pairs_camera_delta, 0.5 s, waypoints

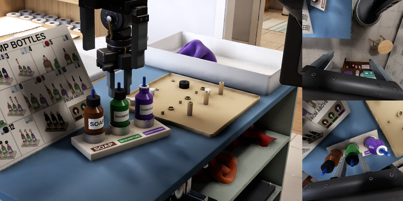R -86 -25 1301, -3 91 40, 87 -18 46, 35. L -63 -81 785, -3 91 40, 71 30 -64, 110. Base. Camera 650, 3 -91 -40

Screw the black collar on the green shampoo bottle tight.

R: position x=+0 y=+8 z=+4 rotation rx=+0.0 ry=+0.0 rz=+0.1 grip=-35 | L: position x=+0 y=+0 z=+0 | base forward=+0 left=+0 turn_left=+0.0
